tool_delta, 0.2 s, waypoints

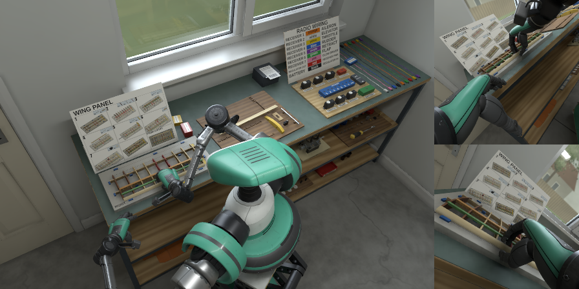R -194 1204 836, -24 91 34, -45 -42 79, 18, tips 15 29 124, 24 63 125, 6 63 126, -10 39 63, -22 39 58. L -285 1233 621, 23 93 28, 11 26 -96, 96, tips 15 12 123, 21 -106 124, 4 -106 125, -13 -107 122, -28 -104 102. Base. Camera 2106, 3 75 66, 100 -4 0

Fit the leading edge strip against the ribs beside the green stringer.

R500499496497500500507t499494501i500502500m500502500r500500501l500500500 L500500500 B500500500
